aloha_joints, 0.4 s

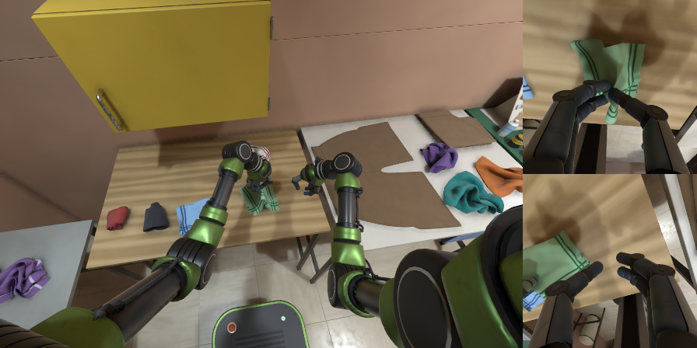R joints 17 7 98 50 -92 105, 548 -247 884, 13 16 -98, -41 -89 -20, 19, tips 0 -18 145, 12 17 146, -12 18 147. L joints -24 27 73 36 -82 116, 583 -77 883, 0 0 -100, 2 -100 0, 0, tips 0 6 142, 12 -7 145, -12 -7 144. Torso joints 658. Base. Head -9 54. Camera 106 -12 1654, 57 -9 -82, -15 -99 0
[-0.426, 0.476, 1.274, 0.625, -1.436, 2.028, 0.00, 0.000, 0.006, 0.142, 0.012, -0.007, 0.145, -0.012, -0.007, 0.144, 0.293, 0.130, 1.718, 0.876, -1.599, 1.834, 0.15, 0.000, -0.018, 0.145, 0.012, 0.017, 0.146, -0.012, 0.018, 0.147, 0.658, 0.000, 0.000, 0.000, -0.152, 0.951]

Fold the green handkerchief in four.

[-0.437, 0.476, 1.379, 0.634, -1.509, 2.098, 0.00, 0.000, 0.001, 0.140, 0.012, -0.003, 0.143, -0.012, -0.002, 0.142, 0.293, 0.130, 1.718, 0.876, -1.599, 1.833, 0.15, 0.000, -0.019, 0.146, 0.012, 0.017, 0.146, -0.012, 0.018, 0.147, 0.658, 0.000, 0.000, 0.000, -0.152, 0.949]
